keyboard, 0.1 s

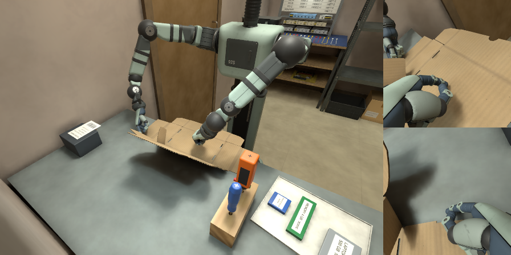R -199 558 719, 81 46 -37, -59 64 -49, 0, tips 28 66 80, 26 92 102, 5 34 54, -8 31 50. L 48 564 610, 24 97 7, 79 -15 -59, 0, tips 28 -66 80, 24 -92 102, 5 -33 54, -9 -32 50. Base. Camera 1391, -1 61 79, 100 2 0

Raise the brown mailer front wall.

R> d1 w4
